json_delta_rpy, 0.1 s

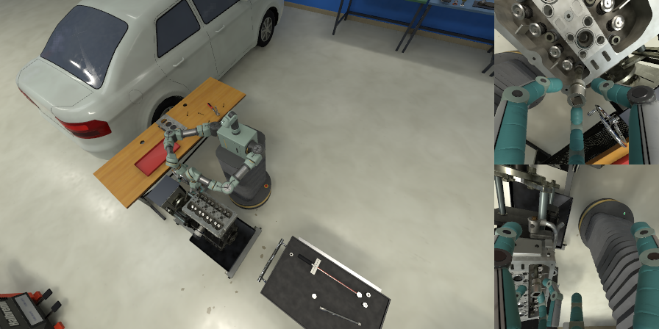R 464 -232 1024, -12 8 -99, -96 25 14, 142, tips 0 -82 146, 71 41 147, -71 41 147. L 516 -83 979, 18 1 -98, 97 -17 17, 44, tips 0 30 146, 26 -15 146, -26 -15 146. Base. Camera 748 730 2515, -36 -34 -87, -57 82 -9

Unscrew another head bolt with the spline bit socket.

{"left": {"grip": 0.29, "thumb": {"thumb_x": 0.0, "thumb_y": -3.6, "thumb_z": 0.0}, "index": {"index_x": -3.3, "index_y": 1.3, "index_z": -0.2}, "middle": {"middle_x": 3.7, "middle_y": 2.0, "middle_z": -0.1}}}
